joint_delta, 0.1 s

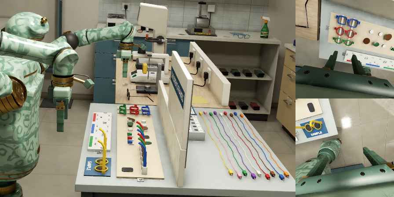R joints 34 139 -12 130 164 -91 45, 286 -378 228, 0 0 -100, 0 -100 0, 110. L joints 129 64 -104 82 149 -130 65, 498 448 195, 0 -1 -100, 0 -100 1, 44. Torso joints 287. Base. Camera 437 -1874 751, 7 96 -28, 100 -6 6

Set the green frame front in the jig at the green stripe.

L415532522533400597440500 B500500500
